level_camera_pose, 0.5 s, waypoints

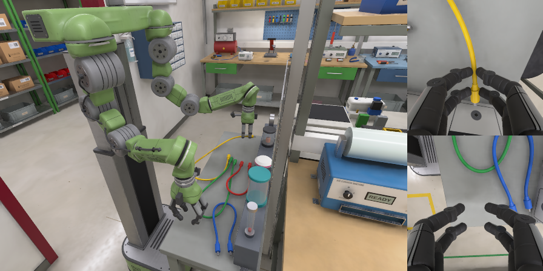R -75 583 462, 0 100 0, 93 0 -38, 31, tips 18 -23 146, 18 23 146, -18 23 146, -18 -23 147. L 208 623 1010, -1 100 -1, 17 1 99, 3, tips 19 8 147, 18 -11 148, -18 -12 145, -18 13 145. Base. Camera 681, -2 52 85, 100 5 0
R481646366500600500593500462031t500500500i500500500m500500500r500500500 L552656502499600499517501599003t500500500i500500500m500500500r500500500 B500500500

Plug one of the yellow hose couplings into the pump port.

R481646366500600500593500462030 L557659506499600500534500594000t500460468i500554450m500549459r500451459
